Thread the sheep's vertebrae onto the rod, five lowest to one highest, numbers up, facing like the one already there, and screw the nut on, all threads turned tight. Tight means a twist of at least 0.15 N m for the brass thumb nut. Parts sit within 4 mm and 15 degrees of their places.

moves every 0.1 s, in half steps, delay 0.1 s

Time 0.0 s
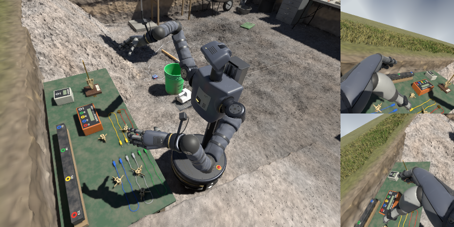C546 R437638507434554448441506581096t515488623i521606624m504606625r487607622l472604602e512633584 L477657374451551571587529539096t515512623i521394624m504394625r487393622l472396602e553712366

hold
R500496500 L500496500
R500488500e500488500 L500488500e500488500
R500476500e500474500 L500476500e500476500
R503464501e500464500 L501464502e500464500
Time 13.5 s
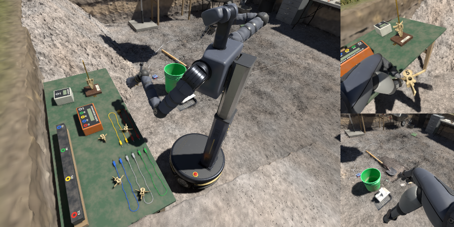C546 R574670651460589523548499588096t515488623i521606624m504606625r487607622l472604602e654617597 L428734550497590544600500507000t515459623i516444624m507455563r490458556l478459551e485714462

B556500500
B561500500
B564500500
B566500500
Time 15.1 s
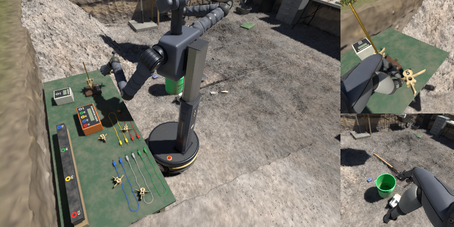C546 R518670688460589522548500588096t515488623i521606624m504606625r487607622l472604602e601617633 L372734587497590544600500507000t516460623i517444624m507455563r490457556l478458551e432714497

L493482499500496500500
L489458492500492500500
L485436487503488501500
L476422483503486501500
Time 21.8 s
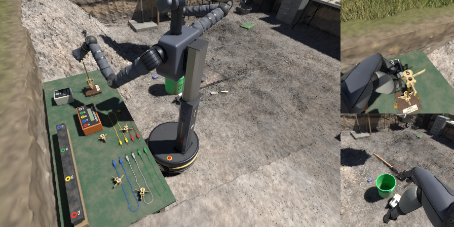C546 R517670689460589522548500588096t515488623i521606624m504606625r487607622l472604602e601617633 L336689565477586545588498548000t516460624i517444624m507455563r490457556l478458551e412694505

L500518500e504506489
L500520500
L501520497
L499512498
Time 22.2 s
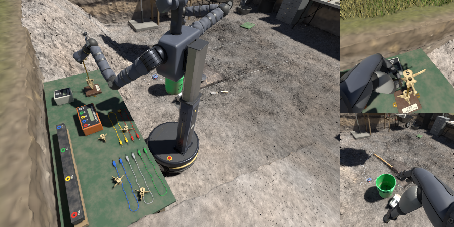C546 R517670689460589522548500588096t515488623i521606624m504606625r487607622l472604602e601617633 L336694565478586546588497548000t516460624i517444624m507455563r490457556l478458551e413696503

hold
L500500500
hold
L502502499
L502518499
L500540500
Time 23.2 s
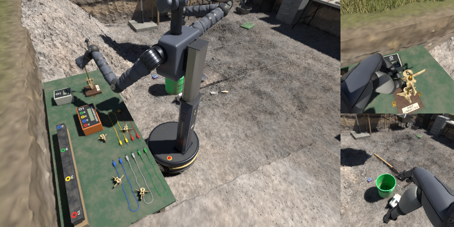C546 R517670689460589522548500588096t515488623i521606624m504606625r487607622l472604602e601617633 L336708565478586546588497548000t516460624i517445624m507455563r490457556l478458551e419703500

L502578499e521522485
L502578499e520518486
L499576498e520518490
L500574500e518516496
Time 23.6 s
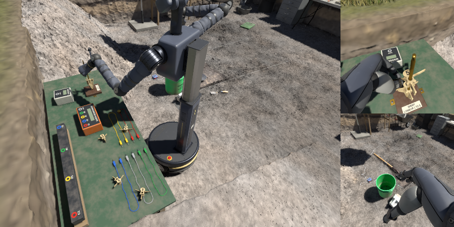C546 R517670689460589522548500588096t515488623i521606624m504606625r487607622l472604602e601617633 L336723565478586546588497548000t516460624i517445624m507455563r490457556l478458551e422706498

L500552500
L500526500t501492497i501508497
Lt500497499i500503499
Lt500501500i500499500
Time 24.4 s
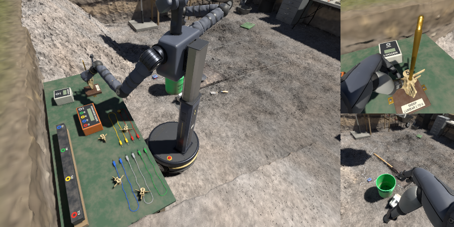C546 R517670689460589522548500588096t515488623i521606624m504606625r487607622l472604602e601617633 L336735565478586546588497548000t515463624i516442624m507455563r490457556l478458551e425709498

Lt500505500i499498501m500502504r500501502l500500503
Lt500504500i499498501m500501507r500502506l500501503
Li499498501m500500504r500501504l501502506
Lt500502500m500500503l501501503
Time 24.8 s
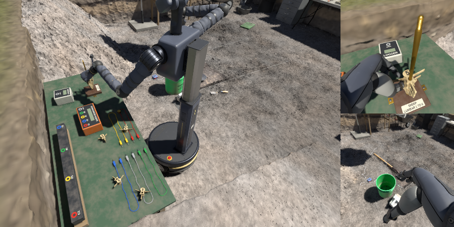C546 R517670689460589522548500588096t515488623i521606624m504606625r487607622l472604602e601617633 L336735565478586546588497548006t515468624i516438625m507457568r490459560l478459554e425709498

Li500499500m500500502r500500502l500500503
Ll500500502
L501498497m500500502r500500502
L504492489m499500502r500500502
L509484478m499500502r500500502
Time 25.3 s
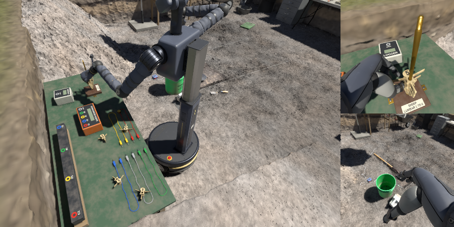C546 R517670689460589522548500588096t515488623i521606624m504606625r487607622l472604602e601617633 L336734564478586546588497548008t515470624i515437625m507457571r490459563l478460558e425709497

L514472466m500500502r500500502l501501501
L518462455r500500502
L521444452
L522426454m500499501
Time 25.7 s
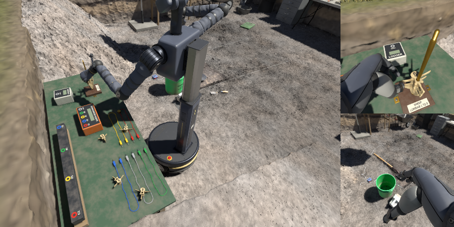C546 R517670689460589522548500588096t515488623i521606624m504606625r487607622l472604602e601617633 L340728557477586546588497548008t515470624i516437625m507457573r490460566l479461559e426710489

L523402462e483484470
L524384468e471474481
L521374476e461468497
L521374483e456462511
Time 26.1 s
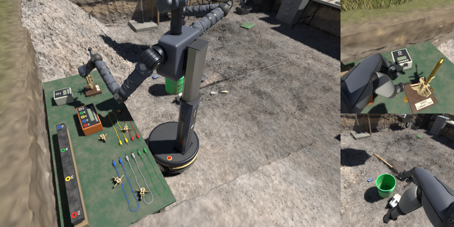C546 R517670689460589522548500588096t515488623i521606624m504606625r487607622l472604602e601617633 L345706549477586546588498548008t515470624i516437625m506456574r490460566l479461560e421705485

L518384487
L515398490
L514422493
L511444495
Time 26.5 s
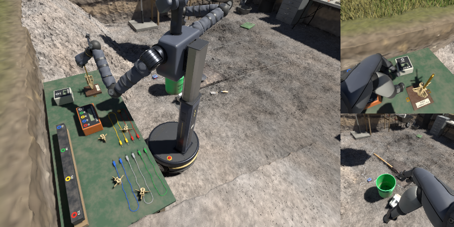C546 R517670689460589522548500588096t515488623i521606624m504606625r487607622l472604602e601617633 L348682546477586546588498548008t515470624i516437625m506456574r490460566l479461560e413697489

L507470496
hold
hold
hold
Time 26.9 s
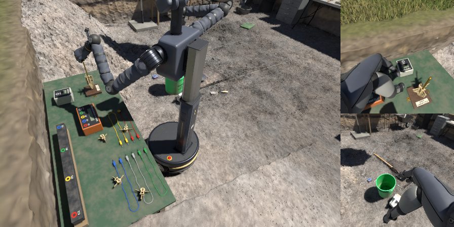C546 R517670689460589522548500588096t515488623i521606624m504606625r487607622l472604602e601617633 L350677545478586546588497548008t515470624i516437625m506456574r490460566l479461560e412696490

B499500502
B498500507
B497500516
B495500526
L498500496 B493500534
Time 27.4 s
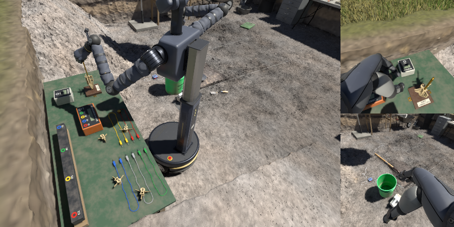C546 R515671688460589521546500589096t515488623i521606624m504606625r487607622l472604602e599617634 L350677542477586545587497550008t515470624i516437625m506456574r490460566l479461560e413696487

R496498497 B492500541
L500498496 B491500548
B489499556
L501500497 B488499562
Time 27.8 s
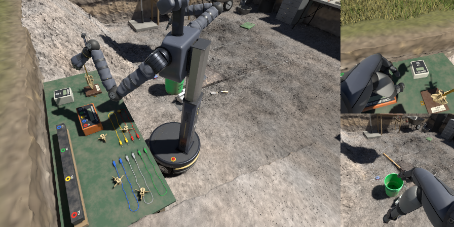C546 R496670684457589516534500594096t515488623i521606624m504606625r487607622l472604602e585617643 L353677515471586542579497561008t515470624i516437625m506456574r490460566l479461560e425696468

B487499567
B485499571
R500500500 B484499575
R500500500 B484499579
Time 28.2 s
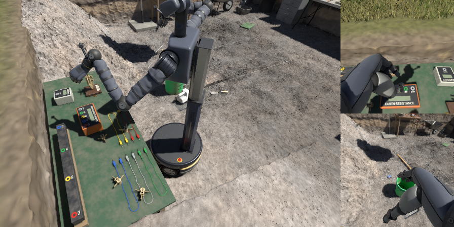C546 R470670672455589507514500599096t515488623i521606624m504606625r487607622l472604602e565617651 L365677478463586535565497576008t515470624i516437625m506456574r490460566l479461560e446696446

B484499581
L499500498 B484499583
B483499584
B483498584
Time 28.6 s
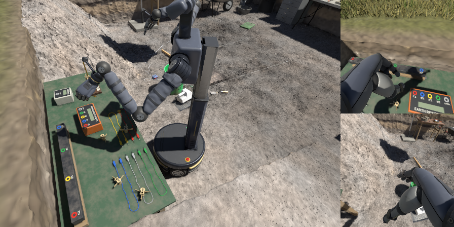C546 R443670652455589495489500599096t515488623i521606624m504606625r487607622l472604602e540617655 L389677438455586525544497590008t515470624i516437625m506456574r490460566l479461560e475696427

B483499582
L503498501 B484499579
B485499576
B486499574
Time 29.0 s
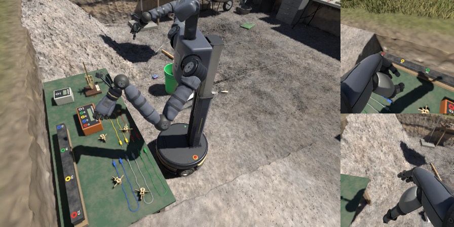C546 R422670626457589485466499594096t515488623i521606624m504606625r487607622l472604602e516617652 L421677405451586513522497598008t515470624i516437625m506456574r490460566l479461560e507696415

B486499569
B487499563
R503500501 L501500502 B488499557
L499500503 B490499550
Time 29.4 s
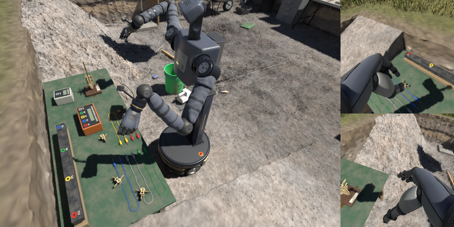C546 R411670604461589477449499586096t515488623i521606624m504606625r487607622l472604602e501617648 L450677386449586504504497600008t515470624i516437625m506456574r490460566l479461560e529696412

B492499543
R499500503 L496500502 B493499535
B494499527
B496499518
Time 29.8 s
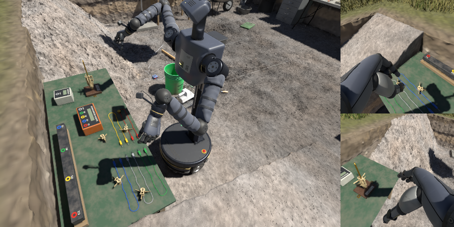C546 R405670585464589472437500578096t515488623i521606624m504606625r487607622l472604602e487617641 L474677376449586497489497599008t515470624i516437625m506456574r490460566l479461560e550696413

L498498501 B498499510
R499500503 B500499507
B500499516
B500499533
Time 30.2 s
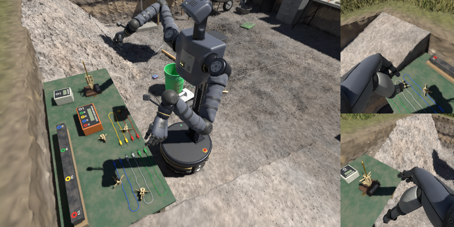C546 R404670581465589471435500576096t515488623i521606624m504606625r487607622l472604602e484617639 L480677374449586495486497599008t515470624i516437625m506456574r490460566l479461560e554696413

R500500496 L504500498 B500499550
R504498494 L507500496 B500499561
R502498495 B500499565
L502502499 B500499561
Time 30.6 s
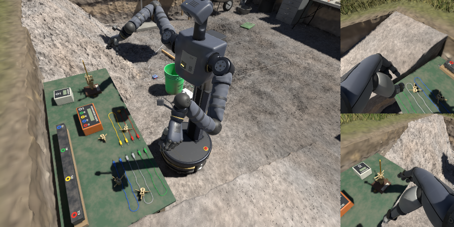C546 R398670557470589466424500565096t515488623i521606624m504606625r487607622l472604602e467617626 L505677364451586487471497596008t515470624i516437625m506456574r490460566l479461560e574696414

B500499551
B500499537
R500500504 B501499520
L496498502
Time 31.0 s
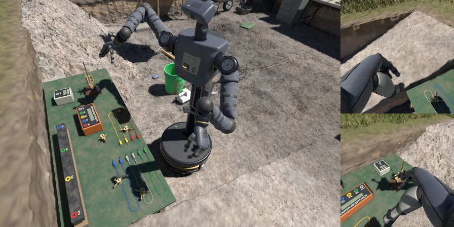C546 R396670535475589462416499554096t515488623i521606624m504606625r487607622l472604602e456617615 L529677359453586481458497591008t515470624i516437625m506456574r490460566l479461560e588696418

R500500504
hold
hold
hold
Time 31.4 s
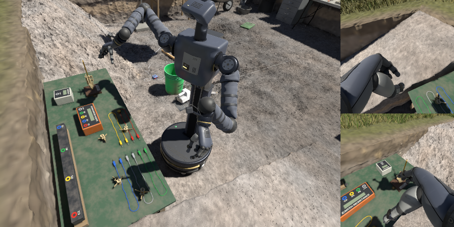C546 R395670535475589462415500553096t515488623i521606624m504606625r487607622l472604602e456617615 L528677359453586480458497591008t515470624i516437625m506456574r490460566l479461560e587696417

hold
hold
B500500500
Rm500498500
Ri498500500m500481499r500489501l500498501
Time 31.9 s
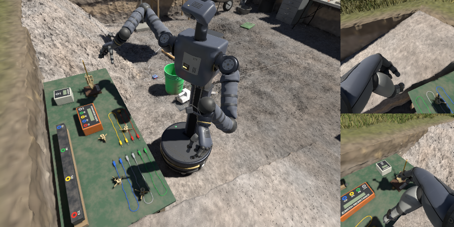C546 R395670535475589462415500553096t515488623i521606624m504606625r487607622l472604602e456617615 L528677359453586480458497591008t515470624i516437625m506456574r490460566l479461560e587696417

Ri496500500m500456485r500458494l502476507
Ri495500500m502446462r502437467l506446496
Rm502461457r503451448l507440468
Ri498500500m502484470r502479458l505463455
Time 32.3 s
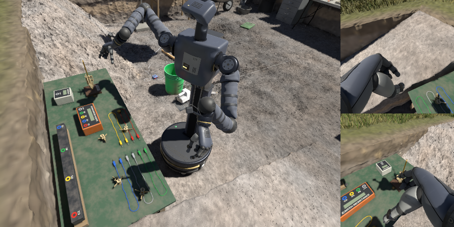C546 R395670535475589462415500553080t515488623i517606624m504560608r488560612l474575609e457617615 L528677359453586480458497591008t515470624i516437625m506456574r490460566l479461560e587696417

Rl501490466
Rm500499494
Rt500501500i500499500m500500496r500501495l500501494
R504510494500498500500t500509501i500491501
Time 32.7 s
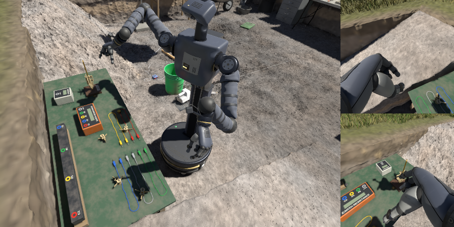C546 R395670535475589462415500553072t515488623i515605624m506544576r490539570l478538562e456617615 L528677359453586480458497591008t515470624i516437625m506456574r490460566l479461560e587696417

R509524482500496500500t500514501i500488501l501501498
R515542468500494500500t500515501i500485501
R522558455500492500500t500513500i500486500
R529572445500488500500t500513500i500487500
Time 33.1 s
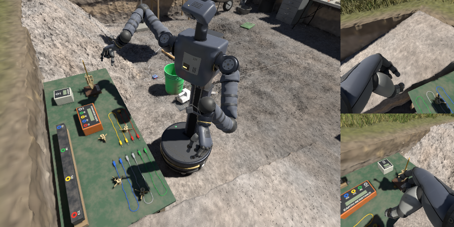C546 R398677530477589461414499551048t515503624i515589625m506544575r490540566l479539560e450620612 L529677359453586480458497591008t515470624i516437625m506456574r490460566l479461560e587696417

R531582437500486500500t500513500i500488500
R534588434500486500500t500512500i500488500
R533590432500486500500t500510500i500488500
R533592432500486500500t500509500i500490500
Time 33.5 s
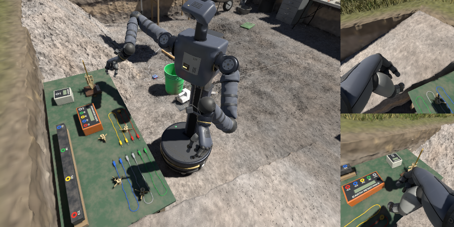C546 R405695517481589459409499542025t515519624i515573625m506544574r490540566l479539560e436635602 L528677359453586480458497591008t515470624i516437625m506456574r490460566l479461560e587696417

R534592434500486500500t500508500i500496500
R532590435500484500500t500503500i500497500
R533590437500484500500t500499500i500499500
R533592437499486498500t500505499i500493499m500500499r500500499l500500499
